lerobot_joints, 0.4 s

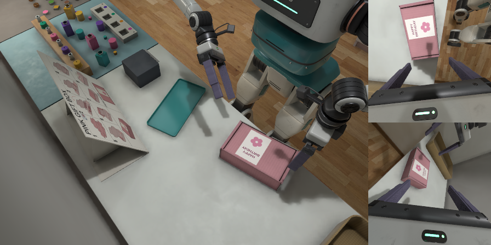R joints 71 52 -89 131 -126 27 -37, 396 33 185, 30 83 -47, 64 20 74, 128. L joints 101 79 -96 128 -84 88 -24, 344 312 163, 2 -7 -100, -96 -29 0, 128. Torso joints 352. Base. Camera 828 430 910, -31 -46 -84, -79 61 -5
{"right_j1.pos": 70.5, "right_j2.pos": 51.7, "right_j3.pos": -88.7, "right_j4.pos": 130.9, "right_j5.pos": -126.0, "right_j6.pos": 27.0, "right_j7.pos": -37.2, "right_grip.pos": 100, "left_j1.pos": 100.8, "left_j2.pos": 79.4, "left_j3.pos": -96.5, "left_j4.pos": 128.2, "left_j5.pos": -84.1, "left_j6.pos": 88.3, "left_j7.pos": -24.5, "left_grip.pos": 100, "t1.pos": 352.2, "forward.pos": 0.0, "left.pos": 0.0, "turn_left.pos": 0.0}

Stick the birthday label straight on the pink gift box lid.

{"done": true}
